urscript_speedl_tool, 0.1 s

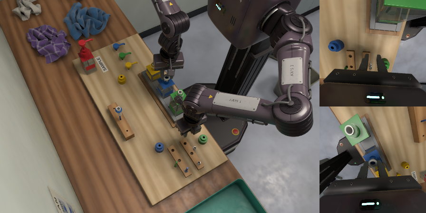R 62 980 674, 0 100 0, -99 0 -14, 27. L 151 1081 469, 0 100 0, 86 0 51, 23. Base. Camera 1168, 3 88 48, 100 -3 0

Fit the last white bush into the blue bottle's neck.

speedl(in_tool([-0.005, -0.001, 0.016, 0.00, 0.00, 0.00]), a=5) # right
rq_move(214) # right
speedl(in_tool([-0.072, -0.006, -0.001, 0.00, 0.00, 0.00]), a=5) # left
rq_move(201) # left
set_base([0.000, 0.000, 0.00])
